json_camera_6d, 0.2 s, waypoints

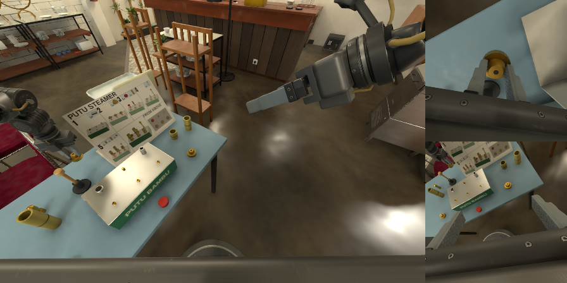R 115 -87 294, -58 10 81, 71 -42 56, 110. L -631 58 677, 0 64 77, 95 -25 21, 29. Base. Camera 648, 0 -65 -76
{"right": {"position": [0.115, -0.087, 0.294], "rotation": [-0.399, -0.901, -0.171, 0.710, -0.421, 0.565], "gripper": 0.110}, "left": {"position": [-0.631, 0.058, 0.677], "rotation": [-0.326, -0.724, 0.608, 0.945, -0.248, 0.211], "gripper": 0.029}, "base": [0.000, 0.000, 0.000]}

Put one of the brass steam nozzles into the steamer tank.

{"right": {"position": [0.116, -0.087, 0.293], "rotation": [-0.398, -0.901, -0.172, 0.710, -0.421, 0.565], "gripper": 0.110}, "left": {"position": [-0.628, 0.024, 0.629], "rotation": [-0.318, -0.726, 0.610, 0.948, -0.242, 0.205], "gripper": 0.000}, "base": [0.000, 0.000, 0.000]}
